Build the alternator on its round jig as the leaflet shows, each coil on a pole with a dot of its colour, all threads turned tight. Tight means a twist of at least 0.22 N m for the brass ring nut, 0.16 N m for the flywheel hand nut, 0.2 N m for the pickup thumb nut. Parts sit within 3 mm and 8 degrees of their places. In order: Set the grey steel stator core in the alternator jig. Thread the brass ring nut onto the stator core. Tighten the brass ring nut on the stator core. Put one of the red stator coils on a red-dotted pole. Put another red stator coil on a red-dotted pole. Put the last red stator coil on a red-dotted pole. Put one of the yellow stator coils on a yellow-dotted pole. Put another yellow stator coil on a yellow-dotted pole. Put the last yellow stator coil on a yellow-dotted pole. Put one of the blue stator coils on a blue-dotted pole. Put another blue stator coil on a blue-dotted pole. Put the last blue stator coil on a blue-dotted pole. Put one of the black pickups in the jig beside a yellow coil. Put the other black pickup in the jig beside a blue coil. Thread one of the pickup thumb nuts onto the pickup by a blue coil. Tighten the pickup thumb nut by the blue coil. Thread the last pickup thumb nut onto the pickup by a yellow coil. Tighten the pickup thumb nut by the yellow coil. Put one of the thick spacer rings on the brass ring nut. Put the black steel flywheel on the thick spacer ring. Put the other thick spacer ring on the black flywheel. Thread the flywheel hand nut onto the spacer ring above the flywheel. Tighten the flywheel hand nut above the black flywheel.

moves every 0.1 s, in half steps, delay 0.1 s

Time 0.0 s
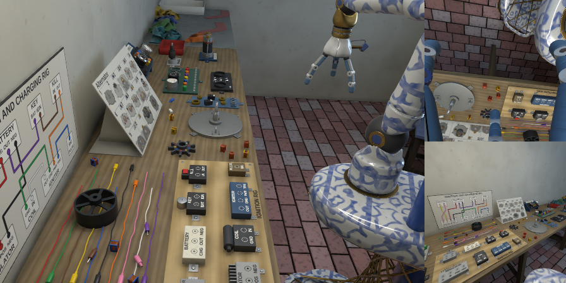C531 R609609547500600501463501407142t500418647i571541647m429541647e644538473

hold
R500494500
R500480500e500482500
R500464500e500464500
R500454500e500456500
R500452500e500458500
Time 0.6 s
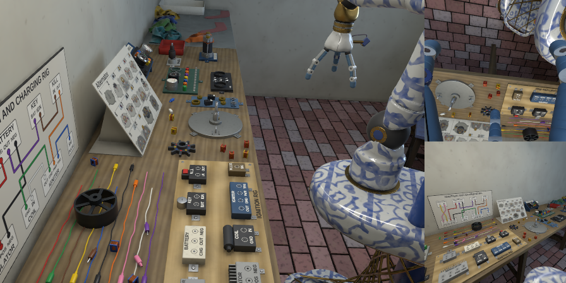C531 R609603547500600501463501407142t500418647i571541647m429541647e644535473

R500454500e500458500
R500466500e500458500
R500482500e498470501
hold
hold
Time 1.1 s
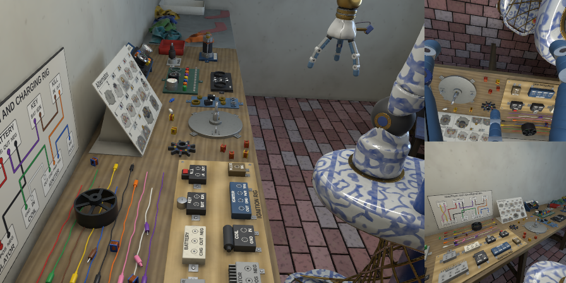C531 R609594547500600501463501407142t500418647i571541647m429541647e643524473

hold
hold
R478512495t500502500i499499500m501499500
R454528492t500507500i494497500m506497500
R433540486500502500500t500512500i490494500m510494500
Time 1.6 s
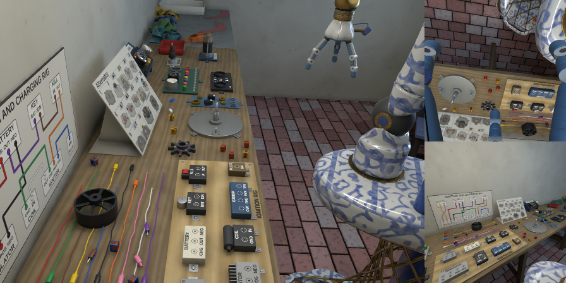C531 R606596546500600501463501407142t500420647i570540647m430540647e643524473

R421548483500504500500t500511500i490495500m510495500
R411556481t500509499i491495499m509495499
R399562480501504502500t500506500i491495500m509495500
R396564479501504502500t500505500i491494500m509494500
R398562479501504502500t500505500i490494500m510494500
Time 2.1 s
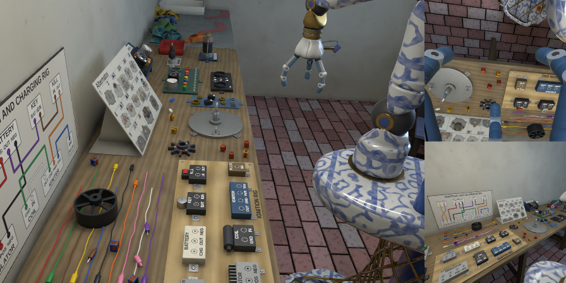C531 R582611542501600501460501408111t500435647i555532647m445532647e635523481

R396562479501504502500t500507500i490494500m510494500
R396564478501504502500t500508500i490494500m510494500
R394564479501504502500t500508500i496498500m504498500
R395564480501504502500t500508500i496498500m504498500
R396564479501504502500t500508500
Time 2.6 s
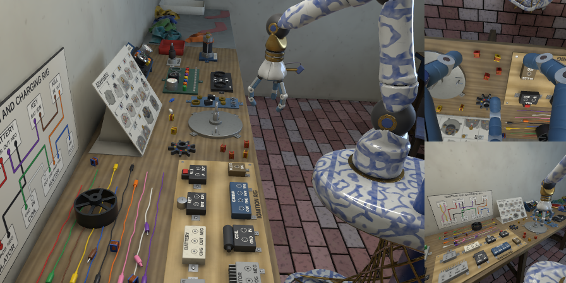C531 R554628536501600501457501410085t500446647i542524647m458524647e616526494

R396564479499504503500t500499500i496498500m504498500
R394562479499504503500t500509499i484491497m516491497
R394564479501504502500t500504500i499500500m501500500
R396564479502504504500t500512499i490494498m510494498
R399562480t500499500i507504501m493504501
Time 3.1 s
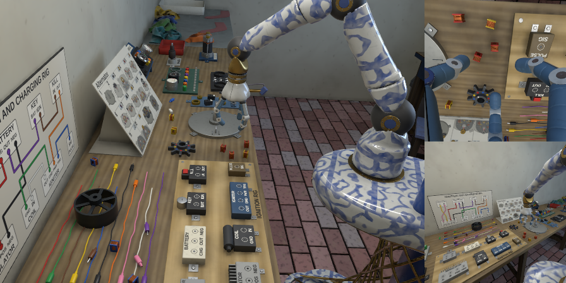C531 R526646531501600500453501412066t500455646i534520646m466520646e592538503

R410554484501502502500t500498500
R427544487501502502500
R459526493
R486508498
hold
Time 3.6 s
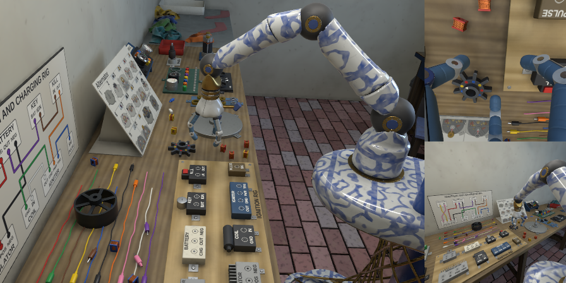C531 R508657527501600500452500412075t500454646i539523647m461523647e575552505

hold
hold
hold
R501498502
hold
R501498502
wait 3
B501497502
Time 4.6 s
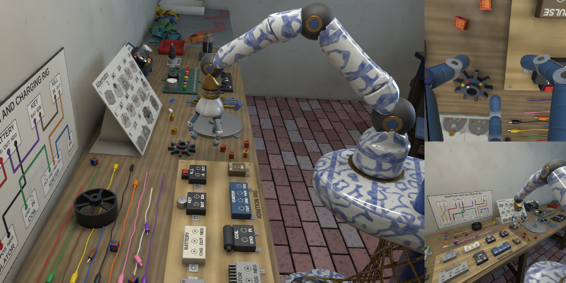C531 R508657527500600500452500412075t500454646i539523647m461523647e575552505

B504490509
B509479519
B515467528
B520458536
B523451543
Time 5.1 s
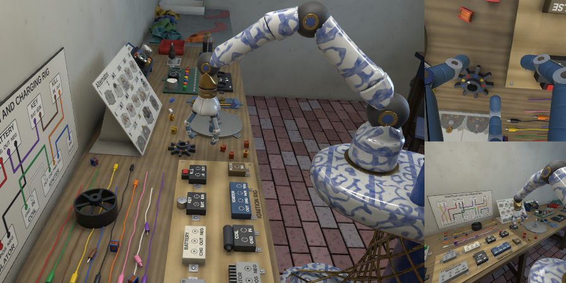C531 R505657530500600500457500410075t500454646i539523647m461523647e574552510

B525446548
B527442550
B528441551
B528442550
B525447547
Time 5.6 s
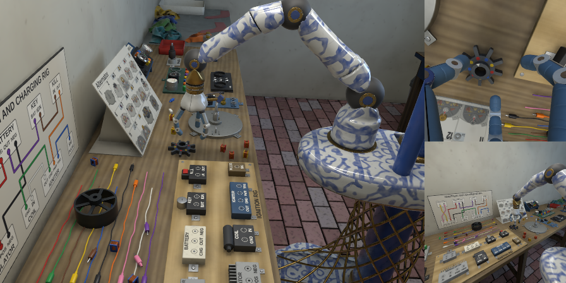C531 R494657536500600500475500403075t500454646i539523647m461523647e565552529

B522452542
B518460535
B514469527
B509480517
B504491508
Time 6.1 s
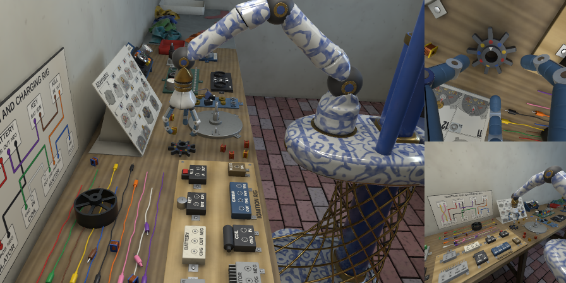C531 R485657539500600500488500401075t500454646i539523647m461523647e556552543

hold
hold
hold
hold
hold
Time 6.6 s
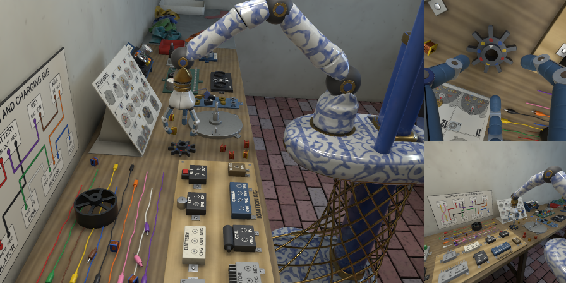C531 R485657539500600500488500401075t500454646i539523647m461523647e555552544

hold
R500520504
R503542508
R503554510
R503550510
R500530506
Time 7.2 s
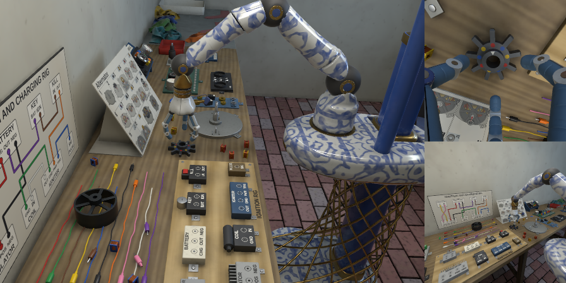C531 R485664540500600500488500401075t500454646i539523647m461523647e553555544

hold
R500500500
hold
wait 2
R500500498
hold
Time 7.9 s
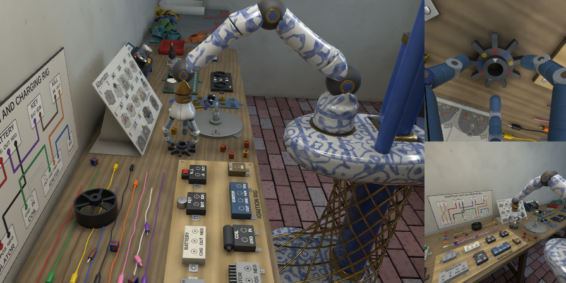C531 R485668541500600500488500401075t500454646i539523647m461523647e551557545

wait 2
R500500500
R500504500
R500508500
R500510500500498500500
R500510500
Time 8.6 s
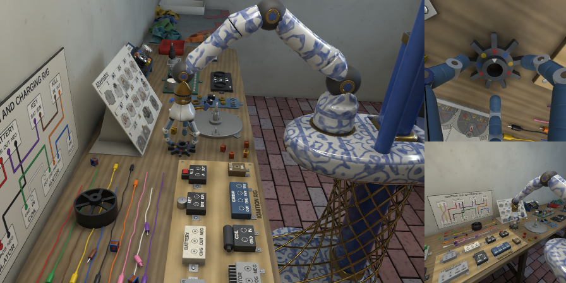C531 R485669541500600500488500401075t500454646i539523647m461523647e551558545

R500508500500498500500
R500508500
R500508500498498502500
R500508500
R500508500500498500500
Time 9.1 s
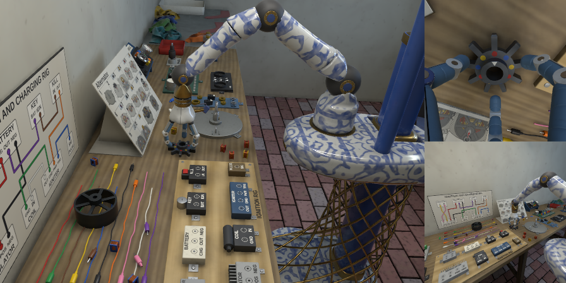C531 R485672541499600500490500400075t500454646i539523647m461523647e550559545

R500510500
R500508500
R500508500
R500508500
R500508500
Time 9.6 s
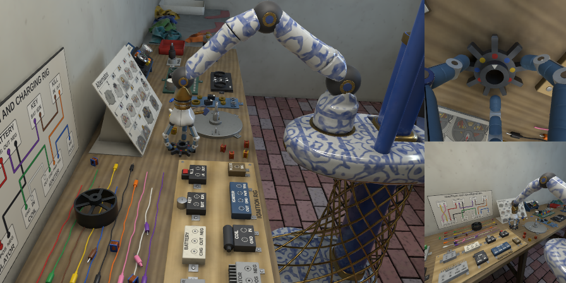C531 R485674541499600500491500400075t500454646i539523647m461523647e549560545

R500508500
R500508500
R500508500
R500506500
hold
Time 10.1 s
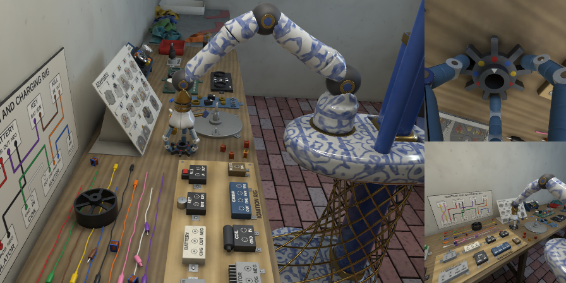C531 R485677541499600500491500400075t500454646i539523647m461523647e548561545

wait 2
Rt500505500i495497500m505497500
Rt500511500i490494500m510494500
Rt500512500i490494500m510494500
Rt500505500i497498500m503498500
Rt500505499i493496498m507496498
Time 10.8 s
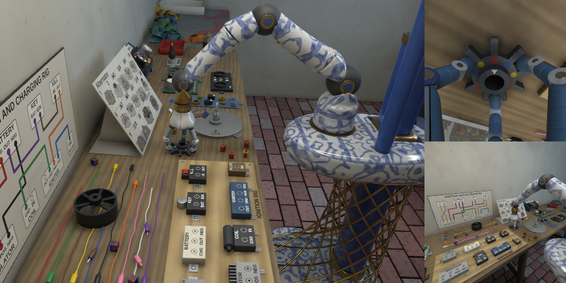C531 R485677541499600500491500400058t500463647i532519647m468519647e548562545

Rt500513495i482489493m517490493
Rt500521492i473484487m526485487
Ri474485488m525486488
Ri475485489m524486489
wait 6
R504470506
R509444513500502500500
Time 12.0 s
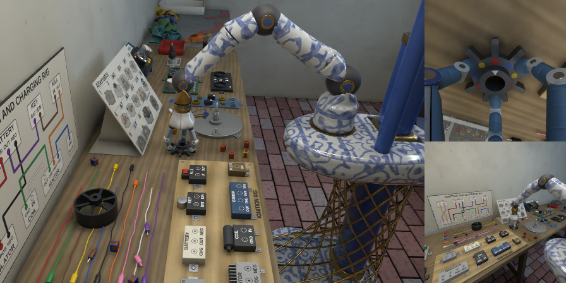C531 R485677541499600500491500400054t500465646i530518646m470517646e548562545

R518424527500508500500
R529414542500514500500
R542416563500518500500
R554426581500522500500
R558438592500524498500
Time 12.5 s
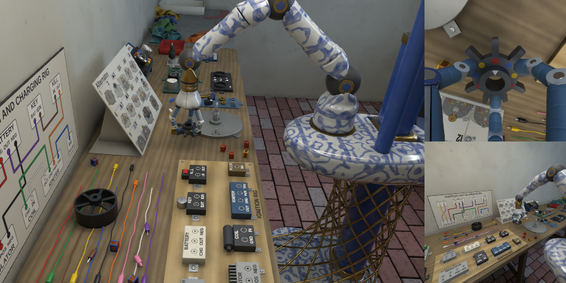C531 R491659550499600500482500402054t500465646i530518646m470517646e559548549

R561446596498526498500
R563452600500526498500
R563458598500524500500
R560468594500522500500
R556482586500518498500
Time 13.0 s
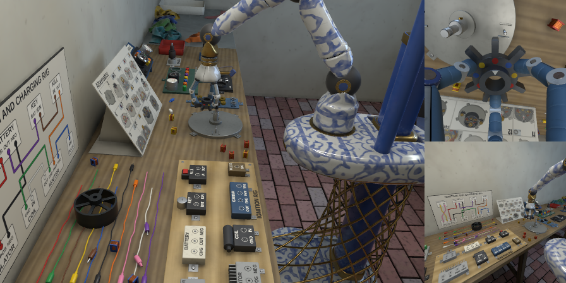C531 R507645575499600499460499408054t500465646i530518646m470517646e574537557

R541508565500514498500i476484489m524486490
R527526542500510498500
R513520521
R507506508
R502498500502500500500
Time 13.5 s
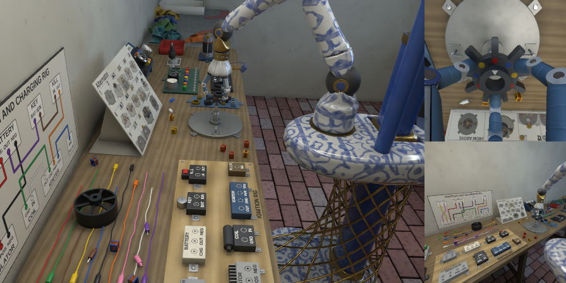C531 R517647591499600499450499413054t500465646i530517646m471517646e578536562

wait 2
R500498500
hold
R500498500
R500500500
hold
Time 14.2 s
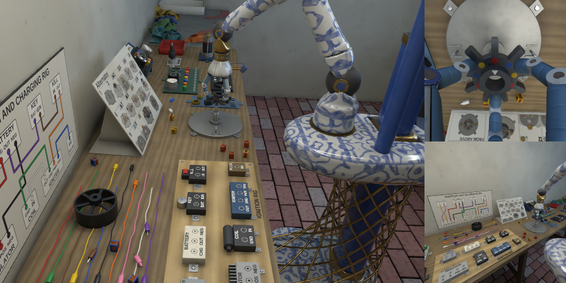C531 R517647591499600500450500413054t500465646i531517646m471517646e578536562

hold
hold
R496510502
R490524505
R492532503
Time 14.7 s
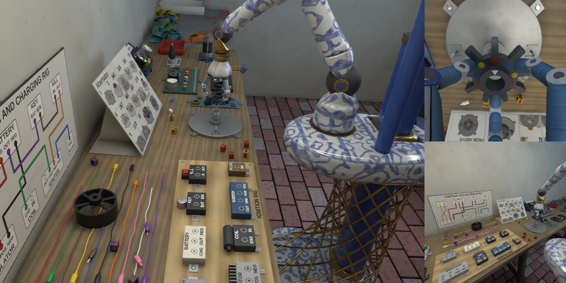C531 R517649591499600500450500413054t500465646i531517646m471517646e577537563

R498534500
R500532500
R500528500
R500516500
hold
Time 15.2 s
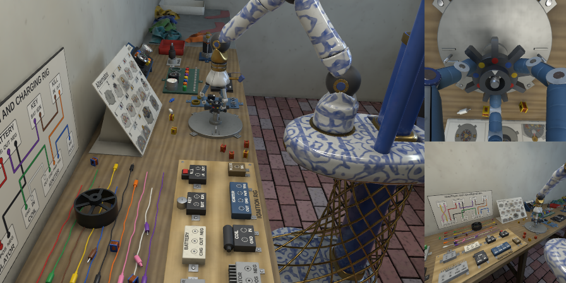C531 R516658591500600500450499413054t500465646i531517646m471517646e572541565

hold
hold
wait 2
R502494500
hold
hold
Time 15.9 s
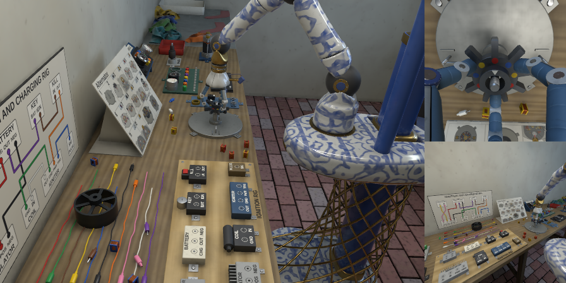C531 R516659591499600500450499413054t500465646i531517646m471517646e571541565

Rm523485490
hold
R500498500502500500500
R500500500
R500502500500502500500
R500502500
R500502500
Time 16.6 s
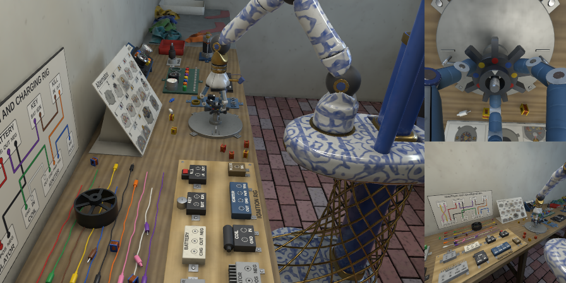C531 R516659591500600500449500414054t500465646i530517646m471517646e571541565

R500504500
R500506500502498500500
R500508500
R500508500
R500506500
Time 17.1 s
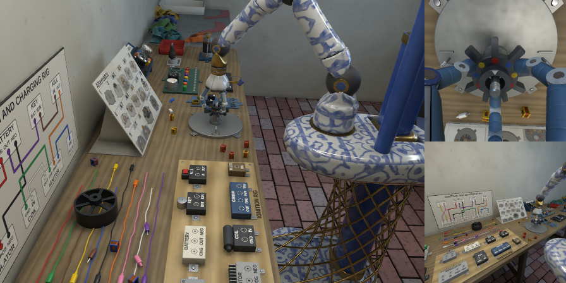C531 R516662591500600501450501413054t500465646i530517646m471517646e570542565

R500506500500498500500
R500508500
R500508500500498502500
R500506500
R500506500500498500500
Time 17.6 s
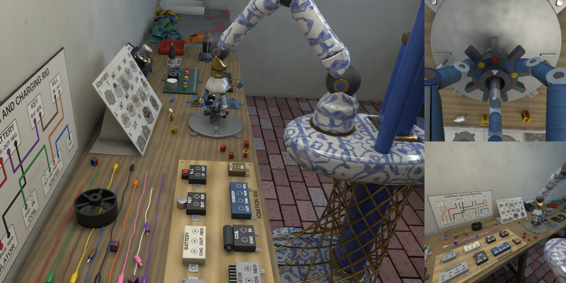C531 R516665591499600501451501413054t500465646i530517646m471517646e569544566

R500508500
R500508500
R500506500
R500506502500498500500
R500508502
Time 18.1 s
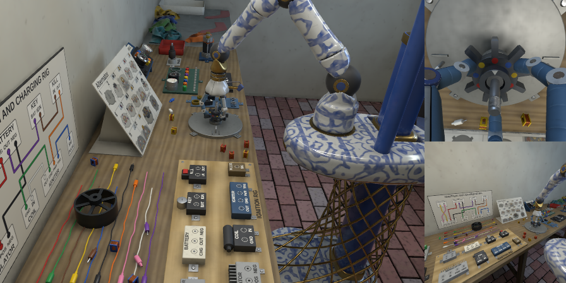C531 R516667591499600501452501412054t500465646i531517646m471517646e567545567

R500508500
R500508500500498500500
R500508500
R500508500
R500506500
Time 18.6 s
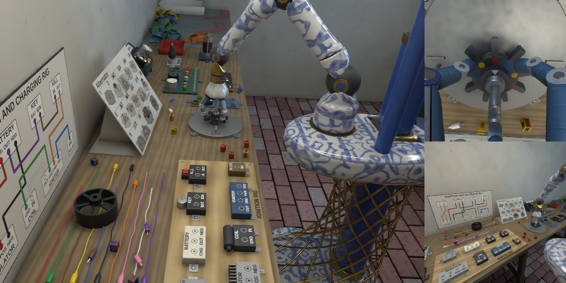C531 R516670591500600501453500412054t500465646i531517646m471517646e566546567

R500502502500498500500
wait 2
R500502500t500515495i481488492m517489493
R500500500t500505499i493496499m506496499
R500498500t500499500i501500500m500501500
R500494500t500499500i501501500m499501500
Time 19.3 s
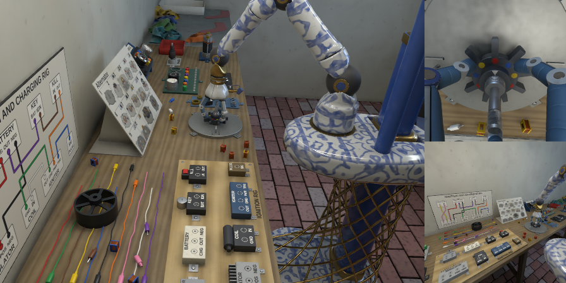C531 R516671591499600501454500411055t500464646i531518646m470517646e566547568

R500474500
R502450500
R502428500i501500500m499500500e533466478
R498416502500502500500
R489418519500506500500t500499501m498501501
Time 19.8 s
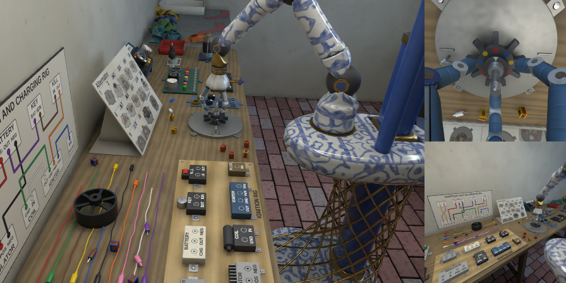C531 R516659592499600501454501411058t500463646i532519646m469518646e570542565

R477432540500512500500
R461468569498522500500
R448506588498528500500
R442526598500534500500
R441530598500536500500
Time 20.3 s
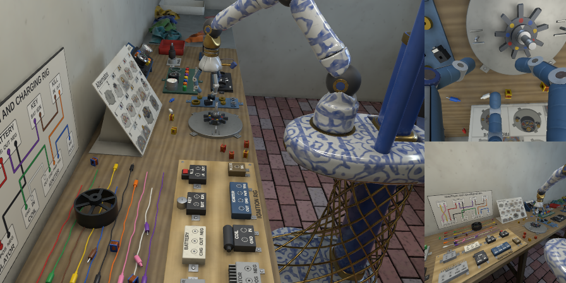C531 R507649607499600500439500421060t500462647i533519646m467519647e569544569

R442530596500534502500
R446530592502532502500
R452526583502526502500
R459522569502518502500
R475514540500510502500
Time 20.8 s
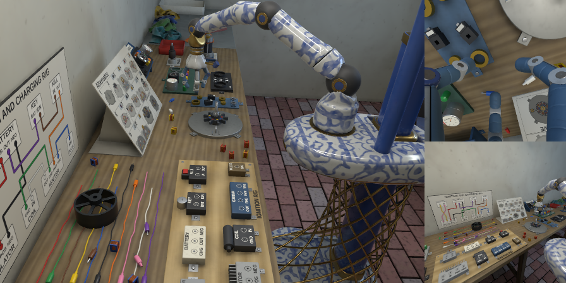C531 R493656631500600500419500441060t500462647i533519646m467519647e556567582

R491506515
hold
hold
hold
hold
hold
